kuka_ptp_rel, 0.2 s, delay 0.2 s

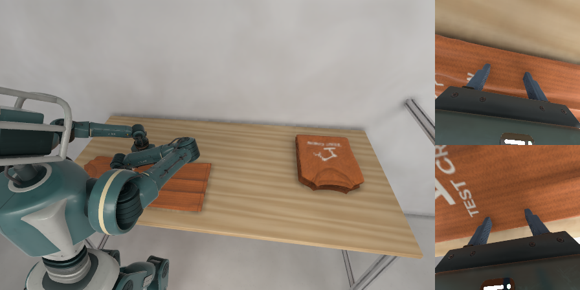R joints 80 22 -108 117 -108 76 96, 312 -38 832, -1 0 -100, 5 -100 0, 71. L joints 86 -2 -113 59 -82 69 62, 513 -34 831, 0 0 -100, 3 -100 0, 72. Torso joints 401. Base. Camera -308 -576 1751, 73 15 -67, 17 -99 -4

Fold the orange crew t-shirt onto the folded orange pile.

R: PTP_REL {A1 -0.29, A2 -0.06, A3 -0.21, A4 -0.23, A5 -0.34, A6 -0.19, A7 -0.03}
L: PTP_REL {A1 -0.38, A2 -0.15, A3 -0.14, A4 -0.37, A5 -0.14, A6 -0.24, A7 -0.13}
